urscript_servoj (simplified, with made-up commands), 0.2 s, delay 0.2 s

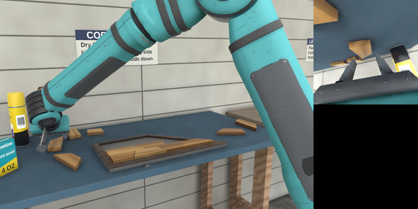R joints -62 21 103 -68 42 101, 577 685 40, 78 13 -62, -17 99 0, 58. Camera -312 429 325, 97 -12 -20, -12 -99 -1
servoj([-1.0887, 0.3651, 1.7905, -1.1919, 0.7413, 1.7589])
rq_move(121)

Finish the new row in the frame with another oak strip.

servoj([-1.0893, 0.3709, 1.7965, -1.2021, 0.7373, 1.7730])
